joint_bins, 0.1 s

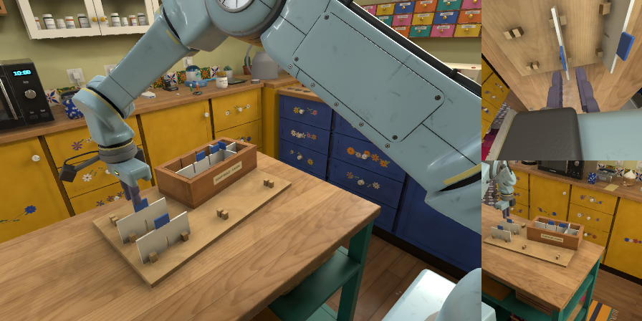R joints -13 50 17 75 -33 68 94, 634 231 975, -1 0 -100, -99 -16 1, 20. Torso joints 563. Base. Camera 102 328 1279, 72 -53 -44, -61 -79 -5

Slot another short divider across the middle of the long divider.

128 129 127 131 129 122 132 71 128 128 128 128
